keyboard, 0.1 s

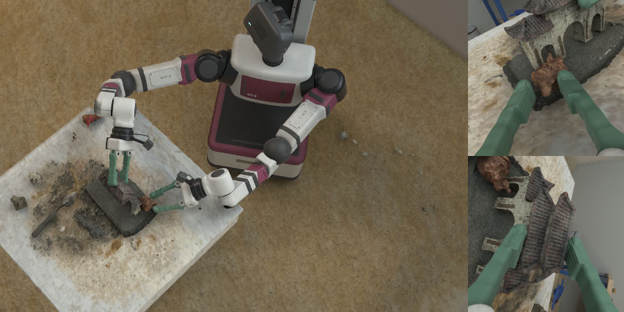R -272 1669 665, -9 48 -87, -40 -82 -41, 44. L -162 1744 623, -93 30 -22, -23 0 97, 28. Camera 1785, 4 91 41, 100 -4 0

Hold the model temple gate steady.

R> x3 L> d8 r4 w1 z40
